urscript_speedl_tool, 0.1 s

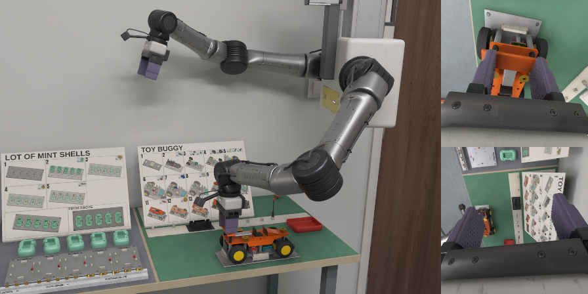R -236 163 1558, -29 95 -12, -37 0 93, 94. L 36 602 1351, 0 100 0, -29 0 96, 48. Base. Camera 1496, 1 25 97, 100 -2 0

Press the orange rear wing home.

speedl(in_tool([0.000, 0.000, 0.000, 0.00, 0.00, 0.00]), a=5) # right
rq_move(0) # right
speedl(in_tool([-0.013, 0.019, -0.071, -0.02, -0.01, 0.16]), a=5) # left
rq_move(124) # left
set_base([0.000, 0.000, 0.00])
